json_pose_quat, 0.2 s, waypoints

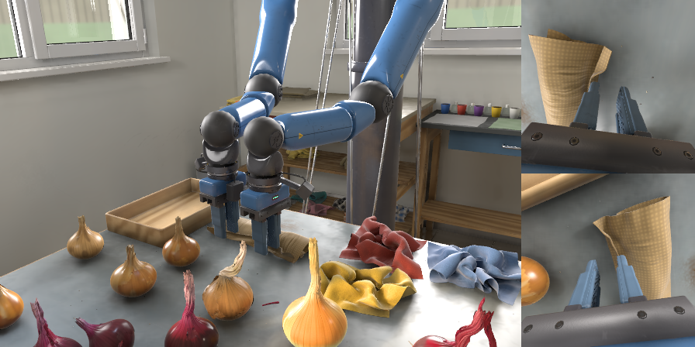R 592 -27 31, 0 1 -100, -100 9 0, 26. L 603 91 31, 0 0 -100, 100 -9 0, 26. Base. Camera 1262 589 452, -75 -58 -31, -60 80 -3
{"right": {"position": [0.592, -0.027, 0.031], "rotation": [0.003, -0.674, 0.739, 0.002], "gripper": 0.026}, "left": {"position": [0.603, 0.091, 0.031], "rotation": [0.000, 0.737, 0.676, -0.002], "gripper": 0.026}, "base": [0.000, 0.000, 0.000]}

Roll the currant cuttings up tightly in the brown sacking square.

{"right": {"position": [0.593, -0.028, 0.043], "gripper": 0.028}, "left": {"position": [0.604, 0.091, 0.043], "rotation": [0.001, 0.737, 0.676, -0.001], "gripper": 0.028}}
